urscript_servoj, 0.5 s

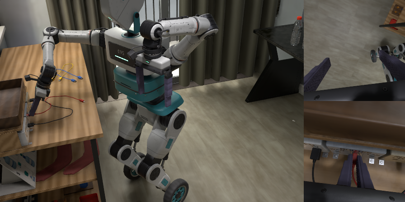R joints 100 49 -112 107 -119 75 95, 552 -295 51, 43 -25 -87, -49 -87 0, 11. L joints -1 136 11 84 135 -100 4, 369 451 361, 0 0 -100, 0 -100 0, 128. Torso joints 284. Base. Camera 1106 1209 991, -59 -62 -52, -71 71 -4
servoj([1.7379, 0.8555, -1.9549, 1.8761, -2.0855, 1.3004, 1.6643]) # right
rq_move(233) # right
servoj([-0.0241, 2.3658, 0.1867, 1.4703, 2.3607, -1.7482, 0.0621]) # left
rq_move(0) # left
set_torso([0.284])
set_base([0.000, 0.000, 0.0000])

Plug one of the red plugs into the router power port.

servoj([1.7376, 0.8550, -1.9552, 1.8810, -2.0898, 1.3037, 1.6709]) # right
rq_move(203) # right
set_base([0.000, 0.000, -0.0002])
